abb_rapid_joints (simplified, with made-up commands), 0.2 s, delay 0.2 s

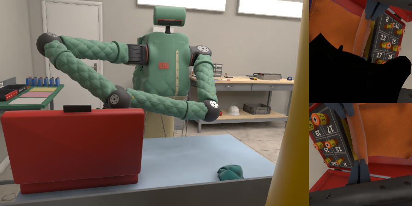R joints 101 57 -122 105 -111 84 51, 761 -472 121, 6 -45 -89, 1 89 -45, 2. L joints 59 -10 -77 85 40 -77 91, 650 -470 121, 30 -43 -85, -1 -90 44, 3. Torso joints 758. Base. Camera 1623 -450 504, -95 23 -22, 22 97 4
T_ROB_R: MoveAbsJ [101.5,56.7,-122.0,104.5,-110.9,84.3,51.2], v10, fine, tool0;
T_ROB_R: g_MoveTo 2.5;
T_ROB_L: MoveAbsJ [59.0,-10.1,-76.6,85.4,39.6,-77.1,90.7], v10, fine, tool0;
T_ROB_L: g_MoveTo 2.7;
Set_torso [757.6];
Set_base [0.0,0.0,0.0];

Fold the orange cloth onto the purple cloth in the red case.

T_ROB_R: MoveAbsJ [98.9,54.1,-120.8,104.9,-111.4,83.2,55.1], v150, fine, tool0;
T_ROB_R: g_MoveTo 0.7;
T_ROB_L: MoveAbsJ [57.6,-6.4,-76.9,88.9,39.3,-77.9,90.0], v150, fine, tool0;
T_ROB_L: g_MoveTo 1.0;
